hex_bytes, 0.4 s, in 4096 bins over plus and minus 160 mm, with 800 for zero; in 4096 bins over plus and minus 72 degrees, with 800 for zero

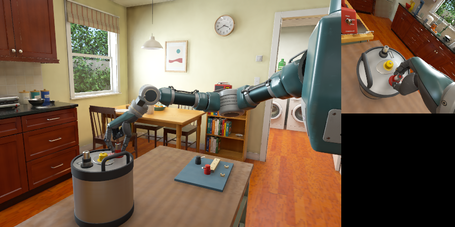R -180 272 730, -1 99 -15, -100 -1 -1, 17, tips 15 30 124, 23 62 125, 6 63 125, -10 42 56, -22 41 51. Base. Camera 1310, 0 19 98, 100 -2 0

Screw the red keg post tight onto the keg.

8038037FE7DC7FE8DBF9A8008008008008008008008008008018167F6800800800800800800
